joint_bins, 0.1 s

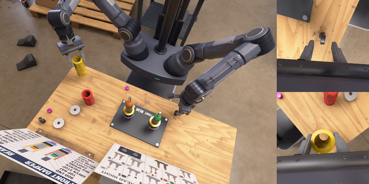R joints 94 34 103 101 -38 77 -45, 399 -342 169, 21 31 -93, 83 -56 0, 51. L joints 46 20 57 116 -42 64 -47, 379 239 74, 0 0 -100, -98 -18 0, 42. Torso joints 374. Base. Camera 799 99 916, -45 -11 -89, -39 92 8

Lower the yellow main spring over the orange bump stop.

120 118 127 125 134 126 142 96 128 128 128 128 128 128 128 98 128 128 128 128
